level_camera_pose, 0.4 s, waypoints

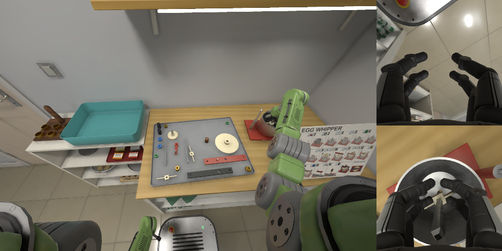R 540 624 561, 18 93 31, 87 0 -50, 7, tips 18 -14 144, 18 9 144, -18 19 146, -18 -19 146. L -262 1072 3, -23 97 -11, -45 -21 -87, 40, tips 18 28 147, 18 -28 147, -18 -28 147, -18 28 147. Base. Camera 1581, 0 77 64, 100 0 0
R635656390518593531587500450007t500500500i500500500m500500500r500500500 L434768251477597489455479413040t500500500i500500500m500500500r500500500 B500500500

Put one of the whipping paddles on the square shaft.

R635657390518593531587500450034t500488502i500516503m500506501r500494501 Lr500501500
